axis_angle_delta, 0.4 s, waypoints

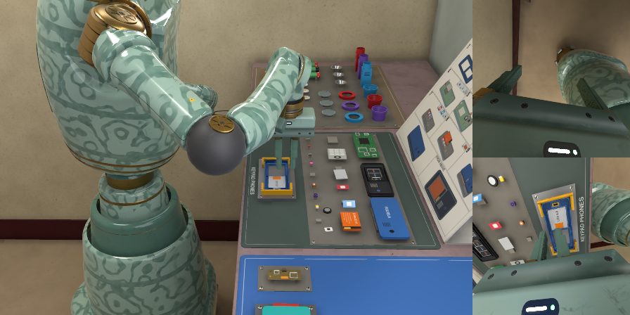R 407 -198 854, -1 0 -100, -100 1 1, 17. L 169 309 570, -1 -1 -100, 1 -100 1, 110. Base. Camera 366 -1147 1433, -6 86 -51, 100 5 -4

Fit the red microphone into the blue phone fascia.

right position: 5.3 11.9 -0.4; rotation: 0.85 -0.49 0.17 0.1
left position: 0.0 0.0 0.0
base: 0.0 0.0 0.0
